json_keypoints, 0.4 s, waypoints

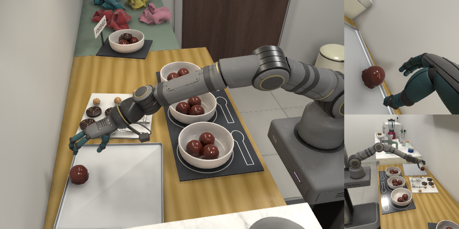R 756 -3 79, 47 -6 -88, 84 34 43, 58, tips 13 4 105, 18 75 105, 3 75 105. Base. Camera 625 615 697, -13 -76 -64, -99 16 0
{"arm": {"points": [699.9, 3.9, 185.1, 723.7, -16.5, 62.9, 789.1, 9.8, 96.1], "thumb": [13.1, 4.3, 104.7], "index": [17.9, 74.6, 105.2], "middle": [3.0, 75.0, 104.8]}, "base": [0.0, 0.0, 0.000]}

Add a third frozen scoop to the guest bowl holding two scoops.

{"arm": {"points": [711.1, 19.2, 184.3, 737.0, -1.1, 62.5, 801.4, 26.7, 96.5], "thumb": [13.1, 4.0, 104.6], "index": [17.9, 74.8, 105.2], "middle": [3.0, 75.1, 104.8]}, "base": [-0.1, 0.0, 0.000]}
